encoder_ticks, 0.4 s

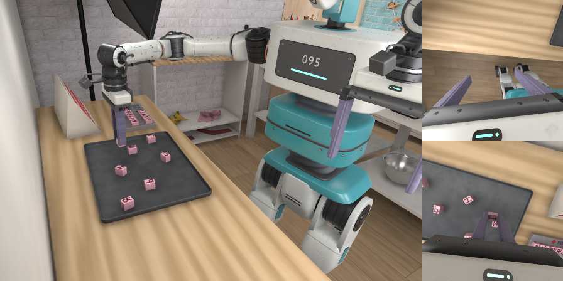R joints 69 66 -67 92 -99 94 32, 469 -414 76, 0 0 -100, -14 -99 0, 27. L joints 105 63 -71 132 118 -109 77, 290 241 254, 0 0 -100, 4 -100 0, 128. Torso joints 387. Base. Camera 810 375 530, -60 -64 -48, -75 66 6
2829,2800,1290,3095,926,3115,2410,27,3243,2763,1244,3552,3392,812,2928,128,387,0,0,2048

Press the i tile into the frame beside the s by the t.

2765,3000,1313,3143,987,3059,2622,1,3243,2763,1244,3553,3392,812,2928,128,387,0,0,2048
